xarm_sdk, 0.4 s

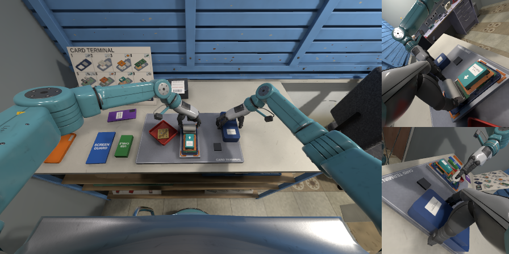R 524 -191 41, 0 1 -100, 0 100 1, 92, tips 15 -7 124, 21 100 126, 4 100 125. L 496 6 86, 0 0 -100, 1 100 0, 34, tips 15 -13 125, 15 -80 125, 7 -43 65. Base. Head 0 54. Camera 120 0 599, 58 0 -81, 0 -100 0
right.set_servo_cartesian([523.7, -191.1, 40.7, 179.3, 0.0, -179.8])
right.set_gripper_position(812)
right.move_thumb(15.3, -6.6, 124.4)
right.move_index(20.6, 100.3, 125.9)
right.move_middle(3.9, 99.9, 125.4)
left.set_servo_cartesian([495.6, 6.3, 86.4, -179.8, 0.1, 179.6])
left.set_gripper_position(303)
left.move_thumb(15.3, -12.6, 124.6)
left.move_index(15.4, -80.4, 125.2)
left.move_middle(6.5, -43.5, 64.6)
base.move(0.0, 0.0, 0.0)
head.move(0.0, 54.4)

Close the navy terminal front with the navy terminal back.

right.set_servo_cartesian([523.7, -191.2, 40.8, 179.3, 0.0, -179.8])
right.set_gripper_position(566)
right.move_thumb(15.5, 8.5, 124.7)
right.move_index(21.5, 86.3, 125.2)
right.move_middle(4.0, 84.0, 125.5)
left.set_servo_cartesian([495.5, 6.3, 86.6, -179.8, 0.1, 179.6])
left.set_gripper_position(330)
left.move_thumb(15.2, -10.1, 124.7)
left.move_index(15.4, -82.8, 125.2)
left.move_middle(6.5, -43.5, 64.5)
base.move(-0.1, 0.0, 0.0)
